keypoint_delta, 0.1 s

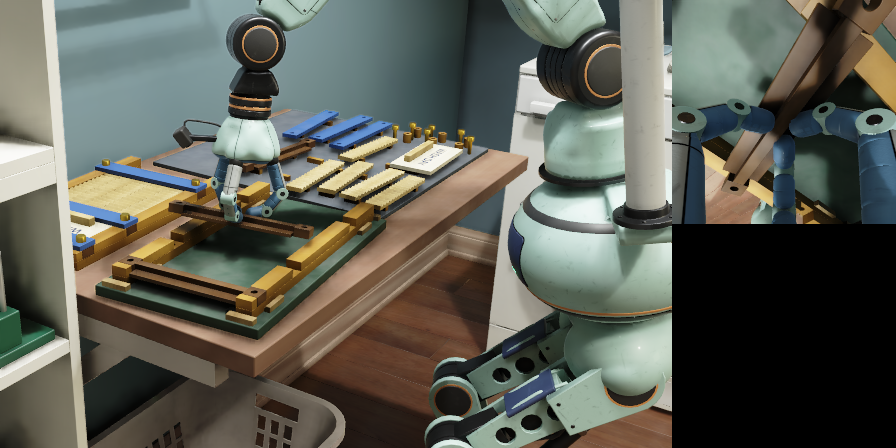R -117 484 1193, -7 99 -13, 25 14 96, 14, tips 0 -17 132, 11 7 132, -13 7 131. Base. Camera 550, 2 38 93, 100 -4 0

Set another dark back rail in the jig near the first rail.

R495503462494500502500500490t500503499i500498499m500498499 B500500500
